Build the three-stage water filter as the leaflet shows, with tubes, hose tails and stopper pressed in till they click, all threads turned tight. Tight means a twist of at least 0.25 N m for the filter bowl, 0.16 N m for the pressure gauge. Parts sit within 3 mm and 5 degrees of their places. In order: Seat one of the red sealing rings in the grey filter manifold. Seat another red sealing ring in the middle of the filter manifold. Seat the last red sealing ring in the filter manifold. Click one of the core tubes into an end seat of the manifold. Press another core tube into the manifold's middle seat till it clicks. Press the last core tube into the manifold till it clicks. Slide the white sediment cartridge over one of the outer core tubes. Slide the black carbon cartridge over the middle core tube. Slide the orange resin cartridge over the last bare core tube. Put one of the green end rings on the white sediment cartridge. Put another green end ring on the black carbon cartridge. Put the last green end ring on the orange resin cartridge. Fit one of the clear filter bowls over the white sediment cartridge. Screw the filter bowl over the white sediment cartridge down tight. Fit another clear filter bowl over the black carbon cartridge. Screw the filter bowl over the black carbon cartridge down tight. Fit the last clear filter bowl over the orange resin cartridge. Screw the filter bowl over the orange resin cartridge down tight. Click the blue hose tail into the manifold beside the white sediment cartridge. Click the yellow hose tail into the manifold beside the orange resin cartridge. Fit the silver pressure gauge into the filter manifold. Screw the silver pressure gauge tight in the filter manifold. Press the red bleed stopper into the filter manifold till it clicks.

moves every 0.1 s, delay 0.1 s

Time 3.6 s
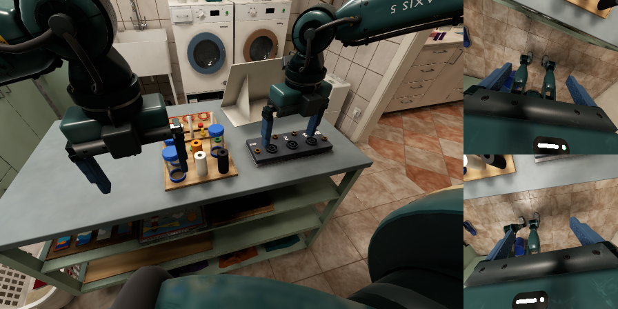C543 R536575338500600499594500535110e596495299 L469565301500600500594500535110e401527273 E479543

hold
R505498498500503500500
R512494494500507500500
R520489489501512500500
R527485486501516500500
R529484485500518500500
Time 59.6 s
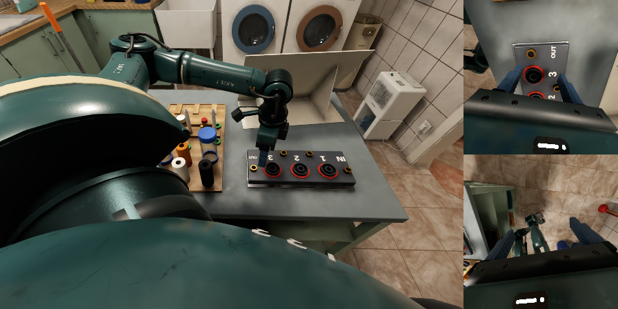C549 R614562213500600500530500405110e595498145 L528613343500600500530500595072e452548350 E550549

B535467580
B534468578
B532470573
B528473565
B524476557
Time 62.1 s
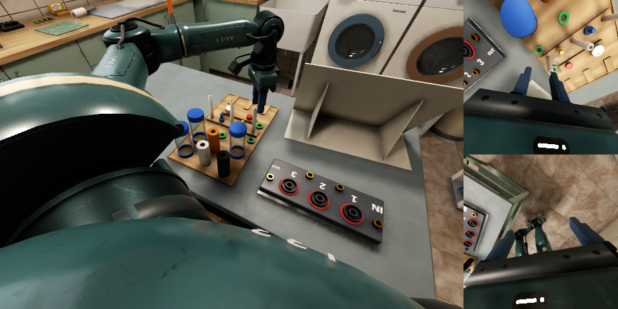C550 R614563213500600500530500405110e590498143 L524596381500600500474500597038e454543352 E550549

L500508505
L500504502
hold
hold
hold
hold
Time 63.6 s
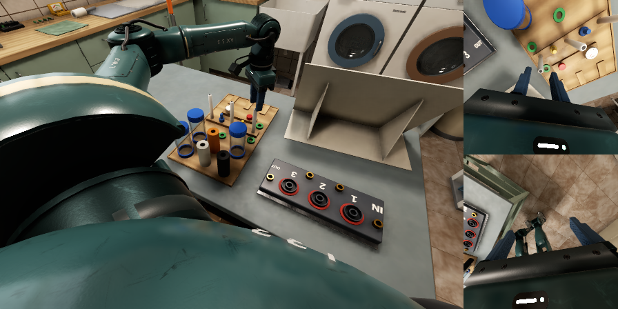C550 R614563213500600500530500405110e590498143 L524600384500600500471500596038e455544352 E550549

L500521500
L500521500
L500517500
L500512500
L500506500
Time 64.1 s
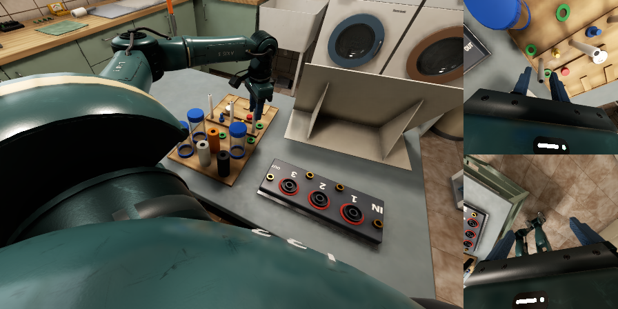C550 R614562213500600500530500405110e590498143 L524608383500600500471500596038e455547352 E550549

hold
hold
L500500500500500500463
hold
hold
hold
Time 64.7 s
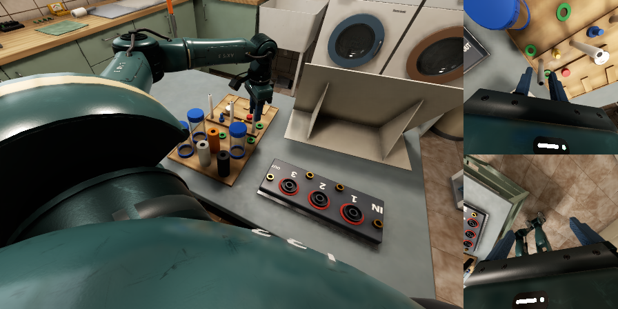C550 R614562213500600500530500405110e590498143 L524609384500600500471500596024e455547352 E550549

hold
hold
hold
hold
L500494500
L501486500
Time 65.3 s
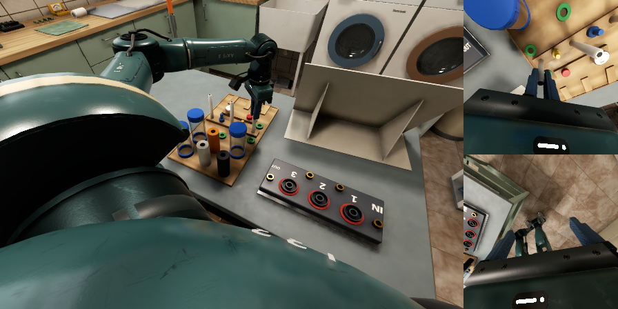C550 R614562213500600500530500405110e590498143 L524609383500600500471500596012e455547352 E550549

L502477497500501500500e500490501
L504473492500502500500
L509473478500506500500
L515477464499510500500
L520485455499513501500
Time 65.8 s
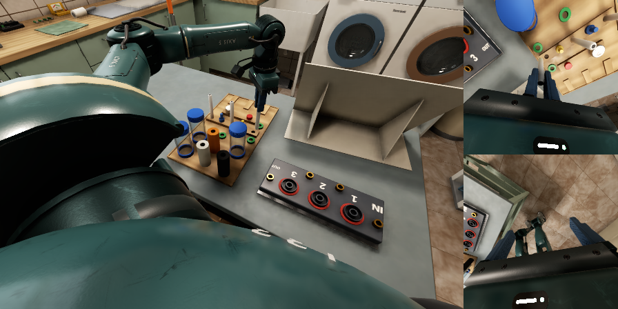C550 R614562213500600500530500405110e590498143 L526597377500600500477500597012e455543352 E550549

L523493452500514501500
L525498451500515500500
L526498452499515500500
L528498452499515500500e527497503
Re500500500 L530498453500515500500e532498502
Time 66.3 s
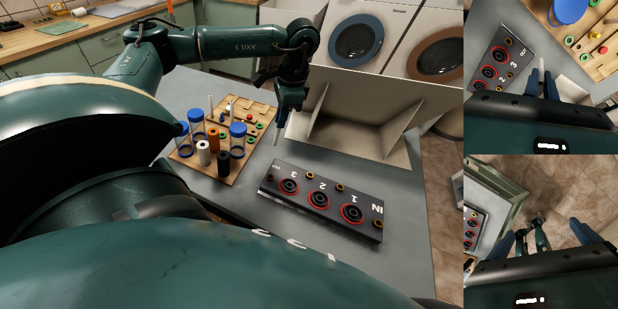C550 R614562213500600500530500405110e590498143 L541593349500600500505500600012e465542354 E550549

L530498455500514500500e535499500
L532498456499514499500
L533499456499515500500
L535498457500515500500
L536498459500515500500
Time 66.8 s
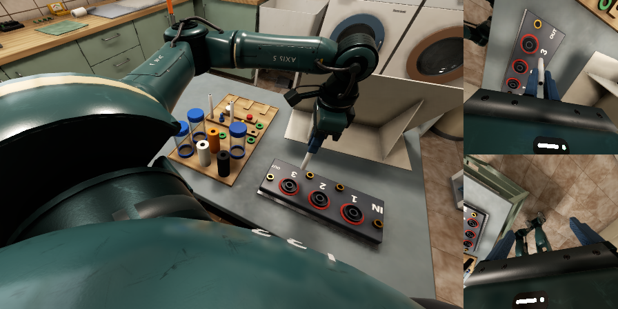C550 R614562213500600500530500405110e590498143 L557593326499600500532500595012e486543352 E550549

L537498460500515499500
L538498461500514499500
L539499462500514499500
L535503466499513500500
L529508472499510500500
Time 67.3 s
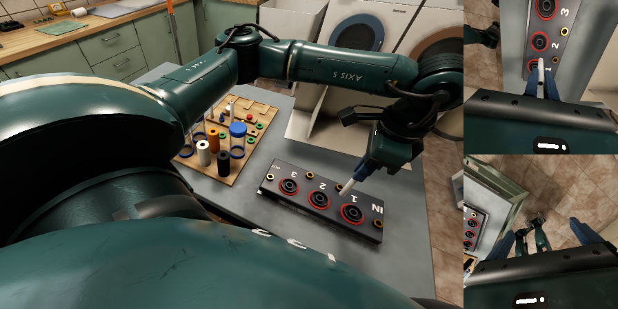C550 R614562213500600500530500405110e590498143 L575592308500600500553500585012e506543345 E550549

L517513484500506500500
L507514494
L501509499
hold
hold
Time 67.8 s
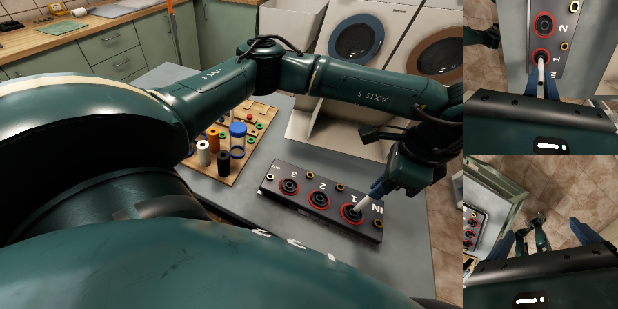C550 R614562213500600500530500405110e590498143 L581597301500600500559500581012e515545339 E550549

hold
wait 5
L500504501
L500509501
L500510500
L500508500
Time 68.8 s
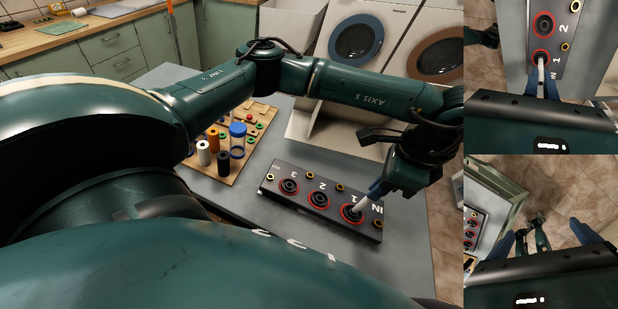C550 R614562213500600500530500405110e590498143 L581600302500600500559500581012e515546339 E550549

L500507500
L500506500
hold
hold
hold
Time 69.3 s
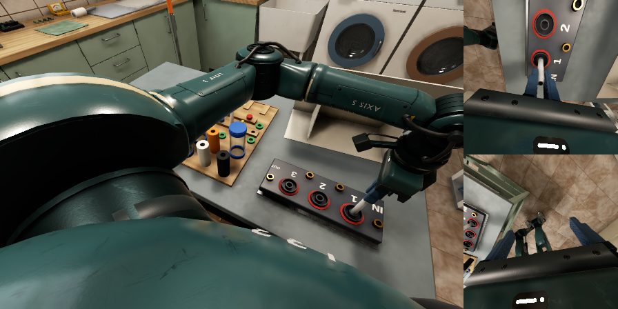C550 R614562213500600500530500405110e590498143 L581602302500600500559500581012e515548339 E550549

L500504500
L500507500
L500509500
L500511500
L500514500
L499516501
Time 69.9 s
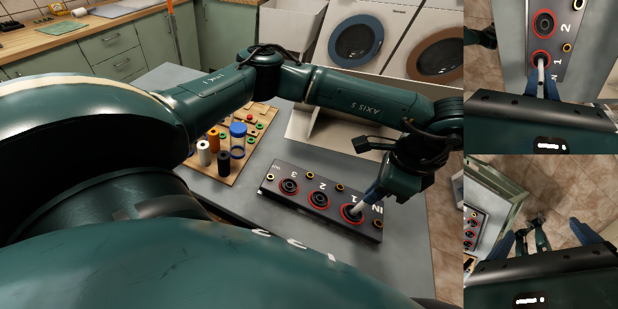C549 R614562213501600500530500405110e590498143 L581604302500600500559500581012e516548339 E550549

L499517501
hold
hold
L499513501
L499508501
L500503500
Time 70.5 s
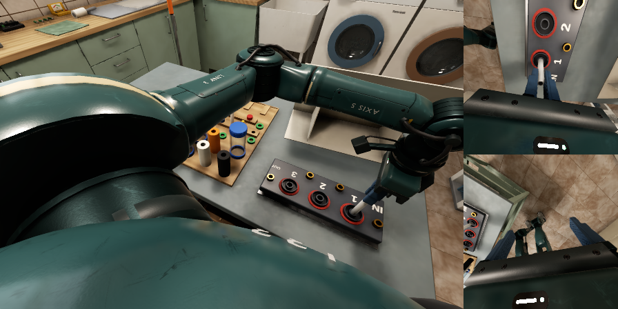C549 R614563213501600500530500405110e590498143 L582604302500600500559500580012e516548339 E550549

L500499500
hold
L500498500
hold
hold
L500500500
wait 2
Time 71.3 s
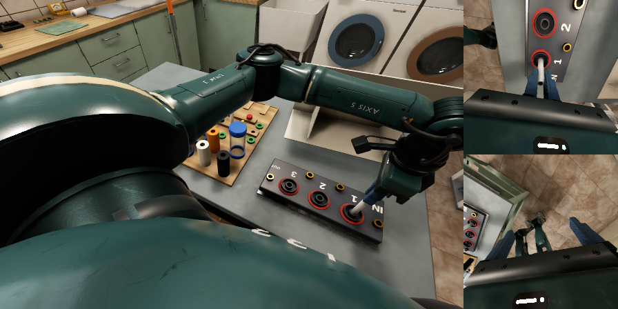C550 R614562213500600500530500405110e590498143 L581604301500600500559500581012e515548339 E550549

hold
L500500500500500500514
hold
hold
hold
hold
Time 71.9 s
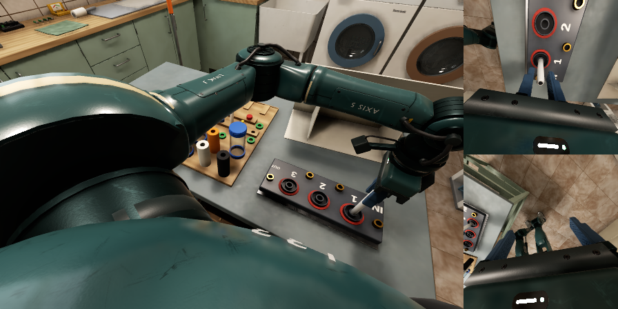C550 R614562213500600500530500405110e590498143 L581604301500600500559500581026e515548339 E550549

hold
L499490500
L499480501
L496473503500499500500
L489474507500497500500
L475481517500492500500
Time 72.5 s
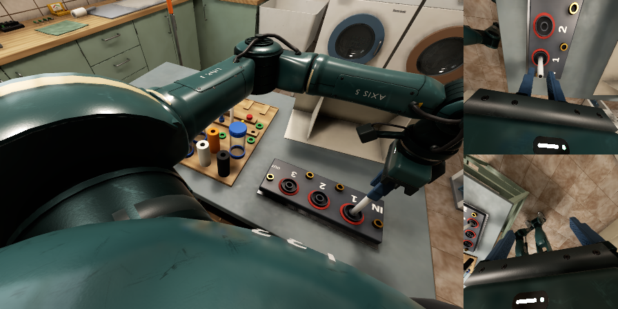C550 R614562213500600500530500405110e590498143 L580595302500600500558500581026e514545339 E550549

L462491527500487500503
L456498534500484500500
L456500537500484500500
L457500539500484501500
L458501541500484501500
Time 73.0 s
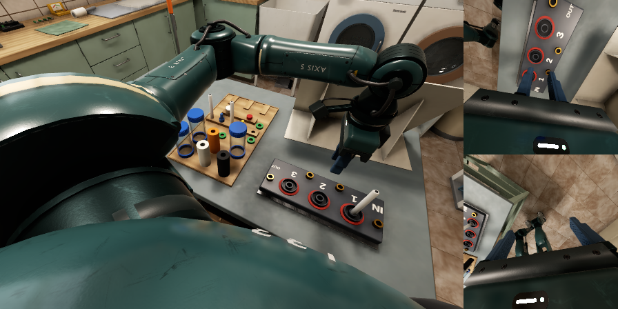C550 R614562213500600500530500405110e590498143 L560591318501600500537500593029e494543350 E550549

L460501542500484501500
L462501543500484501503
L464500544500484500500
L464500545500483500500
L465500546500483500500
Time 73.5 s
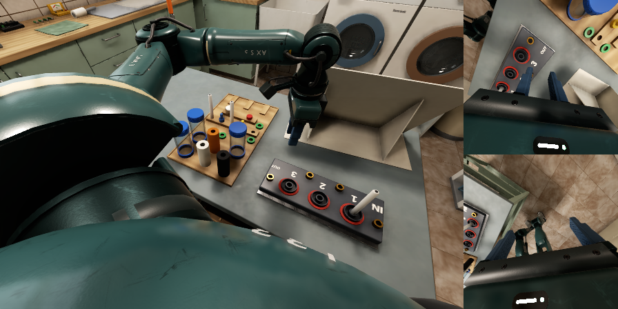C550 R614562213500600500530500405110e590498143 L538592343501600500505500600032e463543354 E550549

L466501546500484501500
L467501547501484501500
L468500548501484500503
L468500548500484500500
L468501547500484500500e481495495
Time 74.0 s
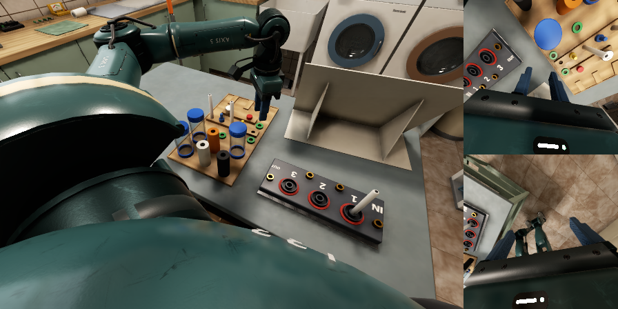C550 R614562213500600500530500405110e590498143 L521592368501600500476500597035e448543351 E550549

L469502547500484500500
L470502547501484500500
L472506543500486501500
L476511536500488501500
L485514524501492500500
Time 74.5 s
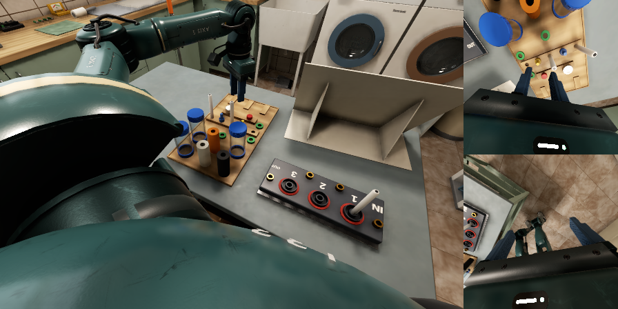C550 R614562213500600500530500405110e590498143 L506595391500600499451501587035e443542349 E550549

L492514512501496500500
L497509504
hold
hold
hold
hold
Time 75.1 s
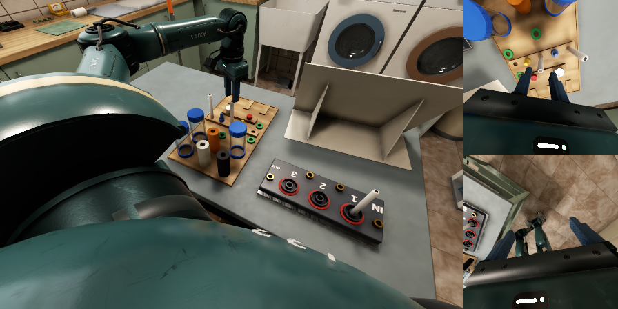C550 R614562213500600500530500405110e590498143 L504598394500600500448500585035e443543349 E550549

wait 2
L501507500
L502515500
L501521500
L500522500
L500518500
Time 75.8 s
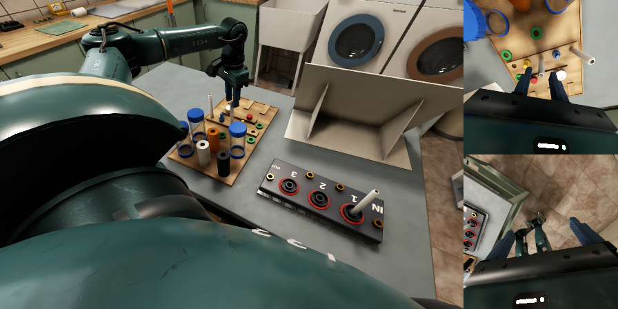C550 R614562213500600500530500405110e590498143 L504606394500600500448500585035e444545350 E550549

L500512500
L500506500
hold
hold
L500500500500499500465
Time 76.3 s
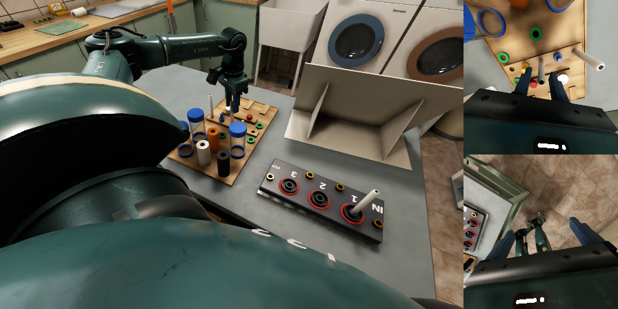C550 R614562213500600500530500405110e590498143 L504609394500600500448500585035e444546350 E550549

hold
hold
hold
hold
hold
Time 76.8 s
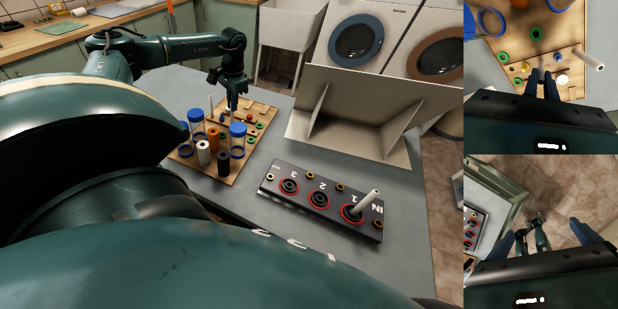C550 R614562213500600500530500405110e590498143 L504609394500600500447500585013e444546350 E550549

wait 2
L500493500
L501485500
L502476498500501500500
L504471494500503500500
L512467483500506500500
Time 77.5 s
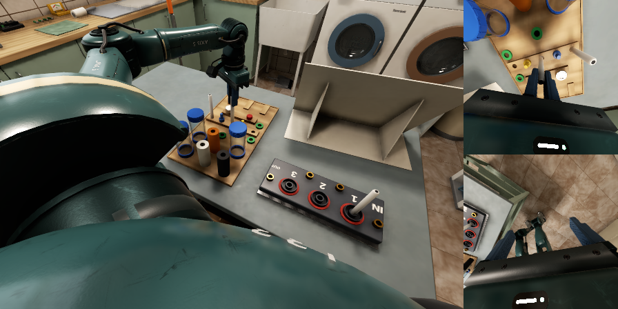C550 R614562213500600500530500405110e590498143 L505602394500600500448500585013e444544350 E550549

L520468471500510500500
L527476462500514500500
L531486458500516500500e509494504
L533494456499517500500
L532498455499517500500
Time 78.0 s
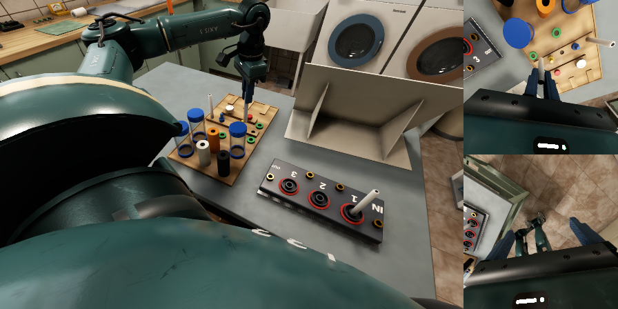C550 R614562213500600500530500405110e590498143 L517590377500600501468499595013e446541350 E550549

L532501454499517500500
L533502455500517500500
L533502455500517500500
L533502455500517500500
L533502454499517500500
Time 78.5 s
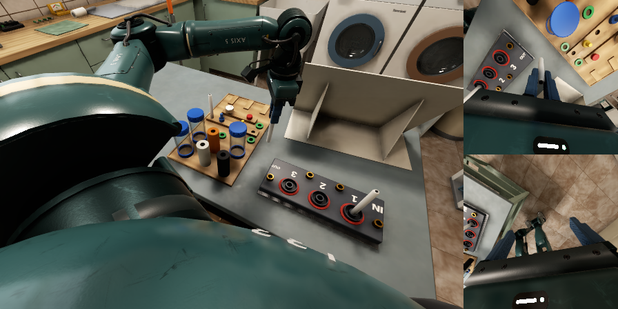C550 R614562213500600500530500405110e590498143 L534590352500600501499499600013e457542353 E550549

L533502455499516500500
L533502455500516500500e541499500
L533502455500517500500e541499498
L532501455500517499500e545500494
L532503455499517500500e544503492
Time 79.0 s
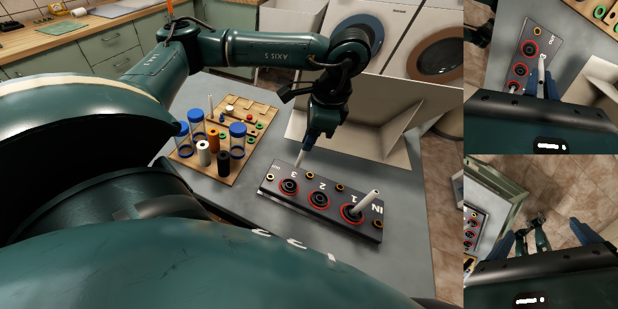C550 R614563213500600500530500405110e590498143 L553592326500600501532500595013e483543353 E550549

L529506459499515500500e541504490
L524510466500512500500e534503490
L514513480500507499500e520504493
L506514492500504499500e507507497
L501509499
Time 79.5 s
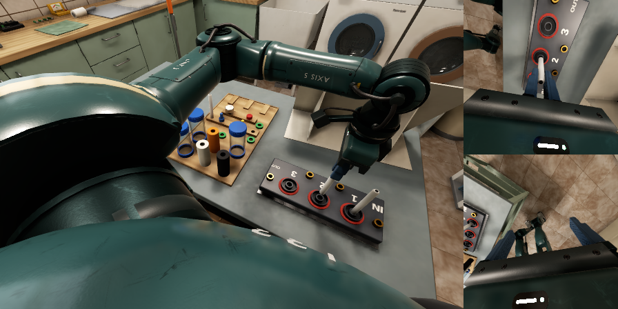C549 R614562213500600500531500405110e589498143 L562595312500600500549500587013e497544349 E550549

L500504500
hold
hold
hold
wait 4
L500504500
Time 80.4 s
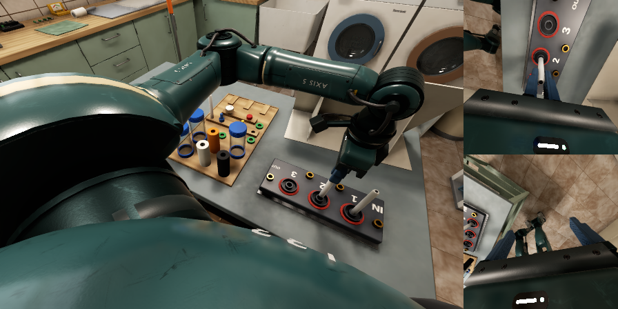C550 R614562213500600500530500405110e590498143 L563597312500600500549500587013e497546349 E550549

L500508500
L500509500
L501507500
L500506500
L500506500
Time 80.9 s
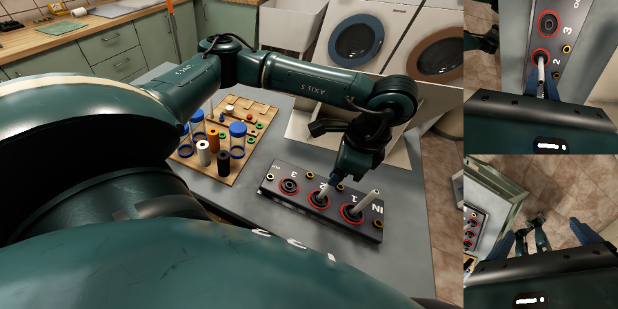C550 R614562213500600500530500405110e590498143 L563601312500600500549500587013e497547349 E550549

hold
hold
hold
L500503500
L500507500
L500510500
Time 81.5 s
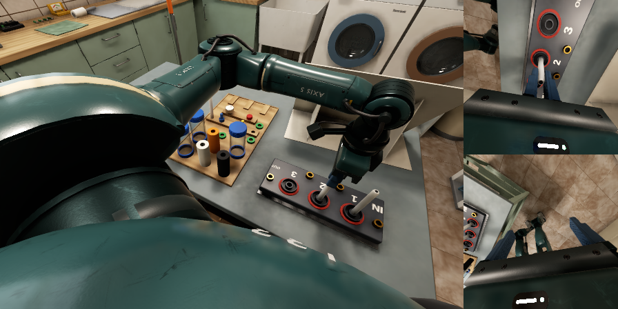C550 R614562213500600500530500405110e590498143 L563602312500600500549500587013e497548349 E550549

L500511500
L500514500
L500517500
L499517500
L499517500
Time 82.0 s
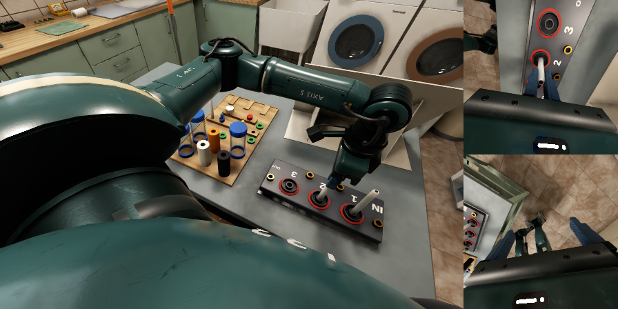C549 R614562213501600500530500405110e590498143 L563604312500600500549499587013e498549349 E550549

hold
hold
L499512500
L499508500
L499503500
L500499500
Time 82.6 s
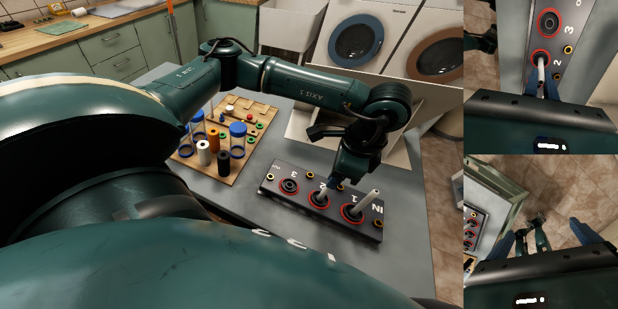C549 R614562213500600500530500405110e590498143 L563603312501600500549499587013e497549349 E550549

L500498500
hold
hold
L500500500500500500500
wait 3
L500500500500500500514
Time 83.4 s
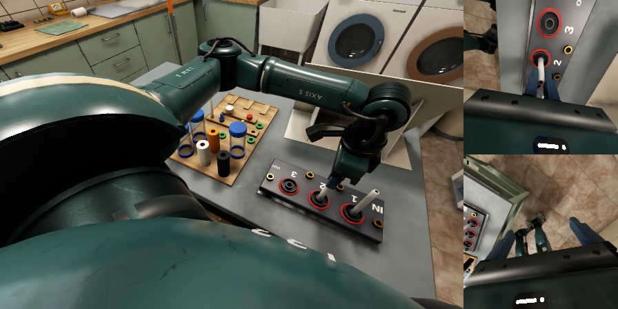C550 R614562213500600500530500405110e590498143 L563603312501600500549500587013e497549349 E550549

hold
hold
hold
hold
hold
L500491500500500501500
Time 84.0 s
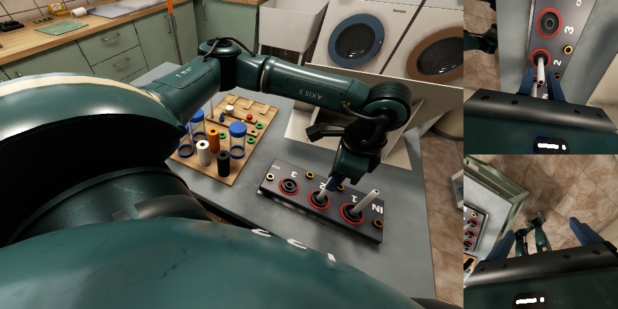C550 R614562213500600500530500405110e590498143 L563603312501600500549500587027e497549349 E550549

L500481500
L499473500501499501500
L496471503500498500500
L487471515500493500500
L477474528500488500500
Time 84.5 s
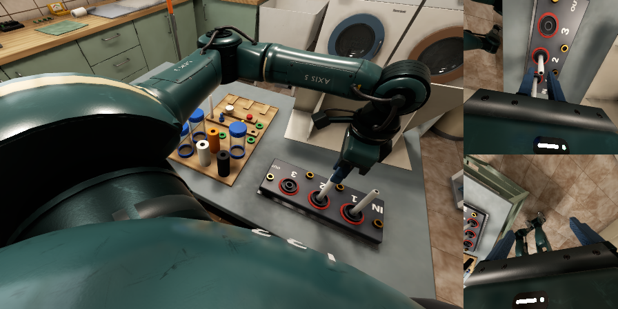C549 R614562213500600500530500405110e590498143 L562592313500600500547500588027e494543350 E550549

L469483536500484500500
L466493540500482500503
L465500541500481501500
L464502541500481501500
L464503541500481500500
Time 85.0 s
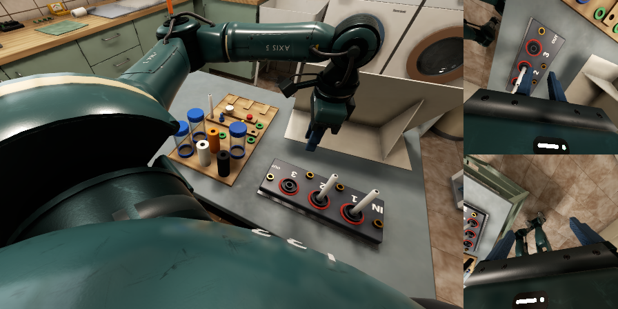C550 R614562213500600500530500405110e590498143 L545586332500600500518500598030e471541354 E550549

L465503541501481500500
L465503541501482500500
L465503541500482500500
L464503542500481500503
L464503542500481501500
